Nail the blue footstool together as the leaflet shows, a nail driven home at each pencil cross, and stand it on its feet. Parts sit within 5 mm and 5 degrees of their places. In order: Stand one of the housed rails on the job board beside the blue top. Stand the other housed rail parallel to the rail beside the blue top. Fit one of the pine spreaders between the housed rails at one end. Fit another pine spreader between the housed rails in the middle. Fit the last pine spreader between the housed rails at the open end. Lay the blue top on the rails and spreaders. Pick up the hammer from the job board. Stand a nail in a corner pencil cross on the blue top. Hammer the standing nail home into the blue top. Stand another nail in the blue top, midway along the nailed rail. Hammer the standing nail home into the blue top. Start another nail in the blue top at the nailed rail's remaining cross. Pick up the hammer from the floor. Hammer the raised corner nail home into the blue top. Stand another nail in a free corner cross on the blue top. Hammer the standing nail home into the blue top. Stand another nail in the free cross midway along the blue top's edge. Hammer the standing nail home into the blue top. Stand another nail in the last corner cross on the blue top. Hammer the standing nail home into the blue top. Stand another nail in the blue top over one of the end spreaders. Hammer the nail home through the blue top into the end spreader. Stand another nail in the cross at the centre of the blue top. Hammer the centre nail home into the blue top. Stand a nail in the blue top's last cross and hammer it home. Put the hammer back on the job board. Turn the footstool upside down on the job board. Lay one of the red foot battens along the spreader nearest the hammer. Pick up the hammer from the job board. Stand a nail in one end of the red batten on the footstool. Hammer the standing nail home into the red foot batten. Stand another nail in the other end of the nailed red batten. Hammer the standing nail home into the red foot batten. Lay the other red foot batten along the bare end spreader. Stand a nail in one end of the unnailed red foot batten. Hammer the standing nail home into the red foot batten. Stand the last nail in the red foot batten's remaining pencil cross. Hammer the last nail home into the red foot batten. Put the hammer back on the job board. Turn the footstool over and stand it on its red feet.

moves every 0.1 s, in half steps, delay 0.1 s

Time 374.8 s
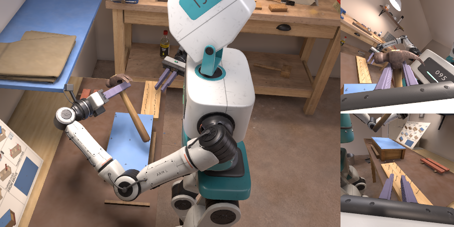C542 R504770590449535421416500555023e579684629 L475706518568501573559440446030e483741430

L514440472559502559500
L507474489527500525511
L500494500
hold
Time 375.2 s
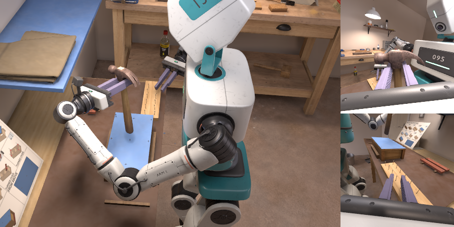C542 R504770590449535421416500555023e579684629 L476698514568500573571474434033e483741431

hold
L502498499500502500460
L502498499500500500460
L500498500500500500460
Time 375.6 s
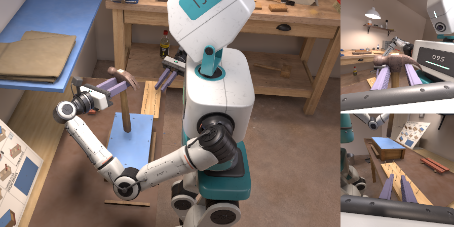C542 R504770590449535421416500555023e579684629 L477698514568500573570473434041e482741431

hold
hold
L503498501500500500467
hold
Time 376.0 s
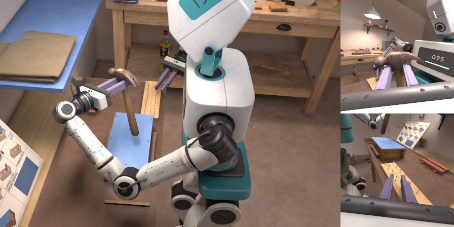C542 R504770590449535421416500555023e579684629 L476698514569500573570473434031e482740431

L495518510480500477500
L486550523448498443500
L482576535428498424500
L479588540422500420500
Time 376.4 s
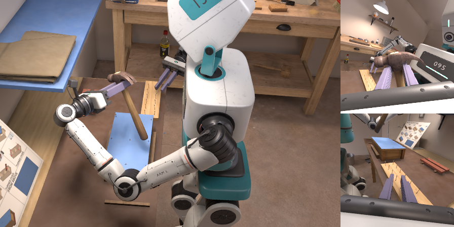C542 R504770590449535421416500555023e579684629 L474708519568500573553431450031e483741430

L475608552425500421500
L468634565430500426500
L471628560443500440500
L486572534468500470500e495490529
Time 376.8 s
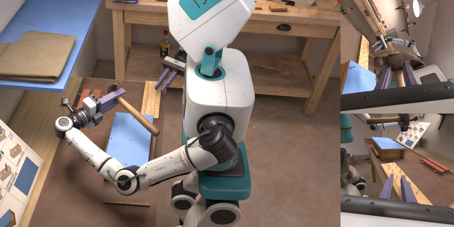C542 R504770590449535421416500555023e579684629 L468735531569499572503400495031e483742439

L497516509489498493500
hold
hold
L495448497537502484500
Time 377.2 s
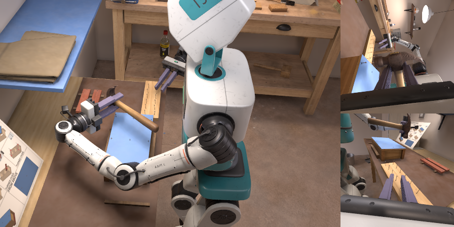C542 R504770590449535421416500555023e579684629 L467737532568500573500400500031e482741439

L492406494566502471500
L494430494550500478500
L501498502510500493500
L512640524455500504500
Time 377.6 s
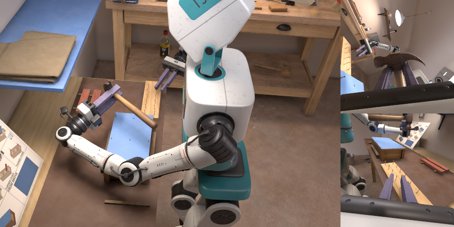C542 R504770590449535421416500555023e579684629 L466726531567469568486405471031e486744446

L519728534425500507500e501500496
L504546505485500500500e498500492
L488360476545500496500e499500498
L481336474554500491500e500500506
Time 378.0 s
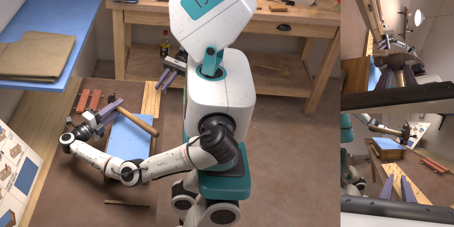C542 R504770590449535421416500555023e579685629 L467735533566475571486403478030e486745446

L499442490515502500500e497494503
L514632519455500504500e502504493
L517728532424500505500e501504497
L504546505485500500500e501502497
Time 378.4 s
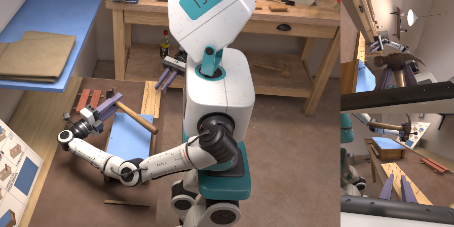C542 R504770590449535421416500555023e579684629 L468746534567487573488401493033e485744446

L489358478547500496500e502500499
L482336476556500493500
L499442490516502499500
L514630519454500502500
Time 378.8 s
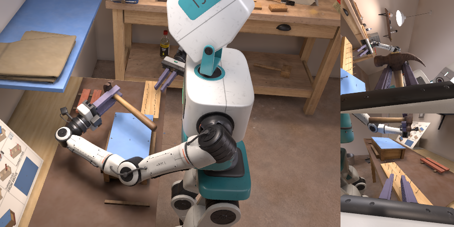C542 R504770590449535421416500555023e579684629 L466727531567470568486405471030e485744446

L519726532424500505500
L503546503485500500500e499500496
L489358478547500498500e497496499
L483336478556500493500e498498507
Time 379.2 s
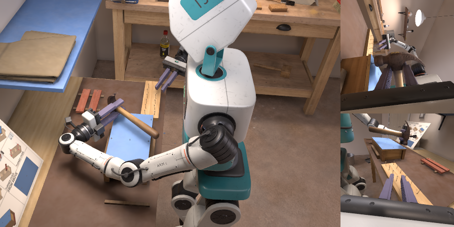C542 R504770590449535421416500555023e579684629 L467735533566475571486403479030e486745446

L497442490516502499500
L514630517455500504500
L519726532424500505500
L504546505485500499500e501502496
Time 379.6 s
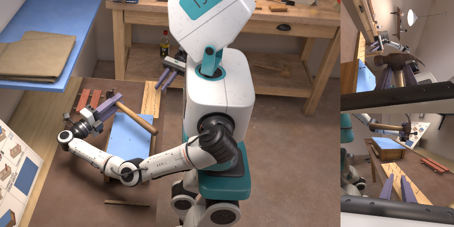C542 R504769590449535421416500555023e579684629 L468746534567487573487401493034e486744446

L490358480547500496500e497498497
L485336478556500493500e498500507
L499440490517502501500e497492503
L514630517455500504500e501502491
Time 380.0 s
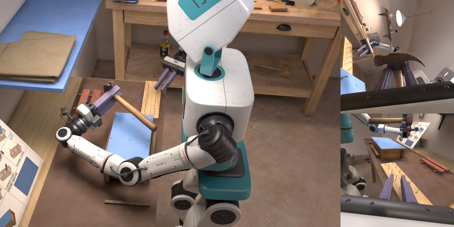C542 R504770590449535421416500555023e579684629 L467727532567470568486405471030e485744446

L517728532424500505500e503502497
L502546506485500500500e502504499
L489358478547500496500e501502502
L484336476556500493500
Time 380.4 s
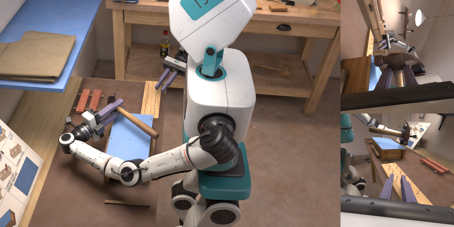C542 R504770590449535421416500555023e579685629 L467735533566475571486403479030e486745446

L499442490516502499500
L514630519455500504500
L517726532422500506500
L501546504485500500500e501500496
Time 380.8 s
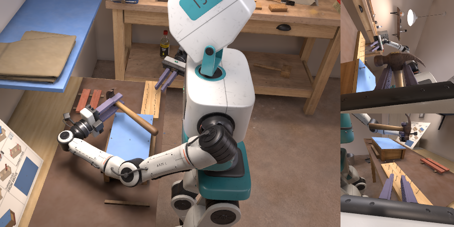C542 R504769590449535421416500555023e579684629 L468746535567487573487401494034e486744446

L489358478547500496500e497496499
L484336476556500493500
L499442490517500501500
L514630519455500504500
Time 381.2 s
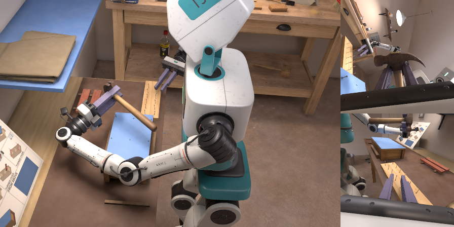C542 R504770590449535421416500555023e579684629 L466727531567470568487405472031e485744446

L517726532424500505500
L501546504485500500500e499498496
L489358478547500496500e497496497
L484334476556500493500
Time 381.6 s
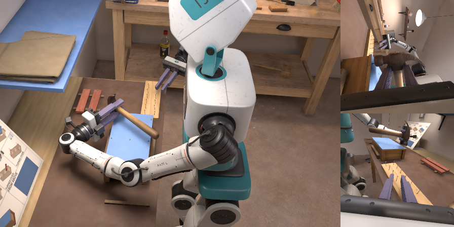C542 R504770590449535421416500555023e579684629 L467735533566476571486403479030e486744446

L499440490516502499500
L514630517455500504500
L517728532424500505500
L502546506485500500500e499500498
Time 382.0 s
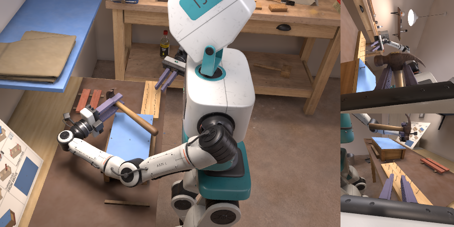C542 R504769590449535421416500555023e579684629 L468747535567487573488401494034e486744446

L489358478547500496500e497498497
L484336476556500493500e499498504
L499440490516502499500e497494503
L514630519455500504500e502504493
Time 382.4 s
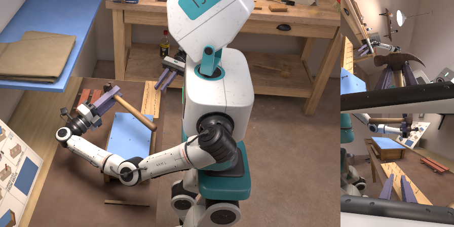C542 R504770590449535421416500555023e579684629 L466727531567470568486405472030e485744446

L517728532424500505500e503502497
L503546503485500500500e501502497
L491366478542500499500e498500494
L488380481522500510500
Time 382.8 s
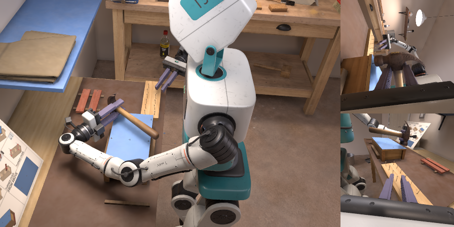C542 R504770590449535421416500555023e579685629 L467736533567477571487403481030e486744445

L504496492465500528500
L505546496460498521500
L499518498485500507500
hold
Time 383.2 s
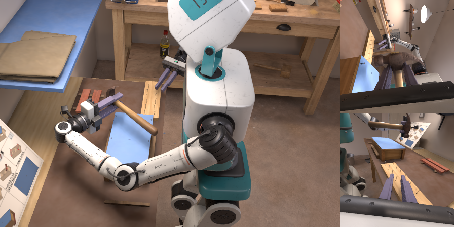C542 R504770590449535421416500555023e579684629 L467737532568500573500400499031e482741439

hold
hold
hold
hold
Le491486486
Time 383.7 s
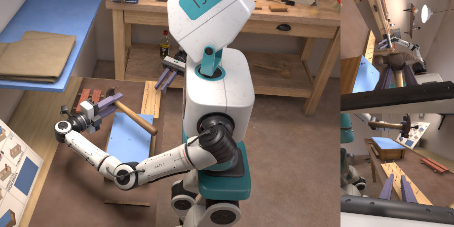C542 R504770590449535421416500555023e579684629 L467737532568500573501400499030e482741439

Le485476478
Le485476480
Le488478483
hold
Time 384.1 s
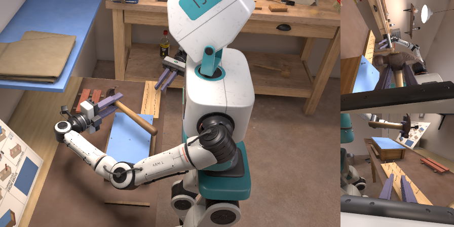C542 R504770590449535421416500555023e579684629 L467737532568500573500400499030e479736435

hold
hold
L499450498531502478500e518530530
L496410493558504457500e537556564
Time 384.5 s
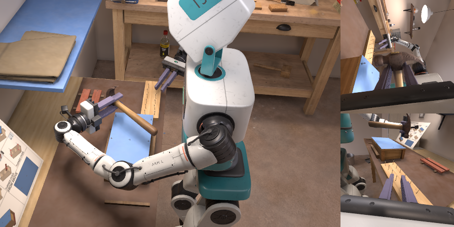C542 R504770590449535421416500555023e579684629 L467733531568489572494401491030e480738437

L496436495544502467500e531544553
L501500502508500487500
L514640523454500502500
L521728533422500506500e503502497
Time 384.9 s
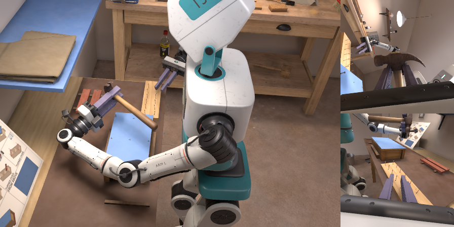C542 R504770590449535421416500555023e579684629 L467738533566477572481403487030e485744443

L504546505484500501500e501500496
L489360478547500498500e499500498
L483336478556500493500e498500507
L499442490516502499500
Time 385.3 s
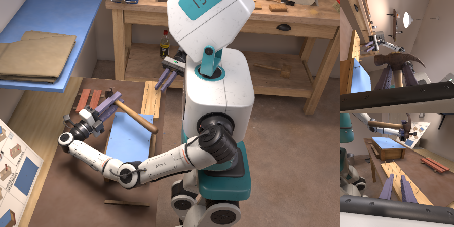C542 R504770591449535421416500555023e579684629 L466727532566467568480406474030e484743444

L514630517454500502500
L519726534424500505500e503504497
L504546505485500500500e499500496
L491360478547500496500
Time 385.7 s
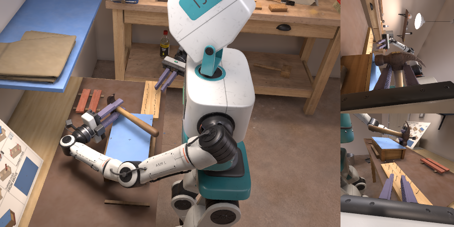C542 R505769590449535421416500555023e578684629 L469746534566486574483401496030e485743442

L483336478556500491500
L497442490516502499500
L514628517455502504500e499498490
L519724532425500507500e500500494
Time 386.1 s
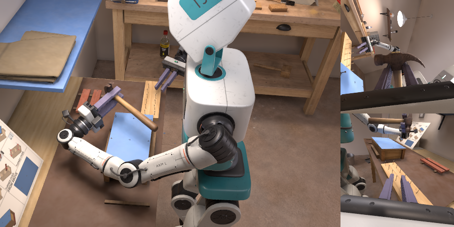C542 R504770590449535421416500555023e579684629 L468738533566478571481403487030e485744443

L502546506485498500500e501502496
L489358478547500496500
L482336476556502493500
L499442490516502499500
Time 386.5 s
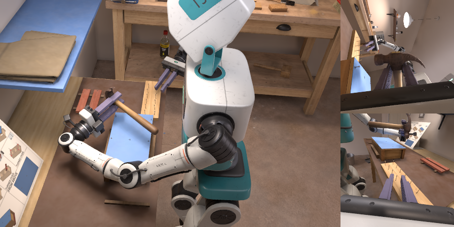C542 R504770591449535421416500555023e579684629 L466727531566468568480405474031e485743444

L514630519455500504500e500504487
L519726534424498505500e499502492
L502546506485500500500e501500497
L489358478547500496500e501500502
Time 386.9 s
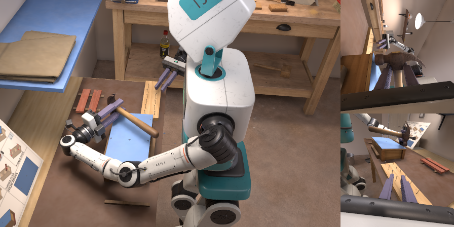C542 R505769590449535421416500555023e578684629 L469746534566486574483401497031e485743443

L482334476556500493500
L499442490516502499500
L514632519455500504500
L519726534424500505500e501504497
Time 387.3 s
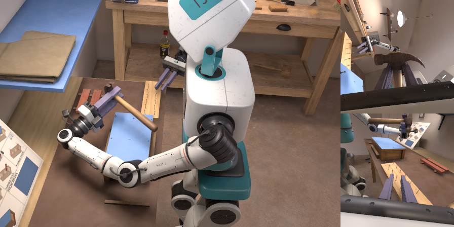C542 R504770590449535421416500555023e579684629 L468738533566478572481403488030e485744443

L503546503485500500500e500500494
L488358476547500498500e499498498
L482334476556500493500
L499442490516502499500
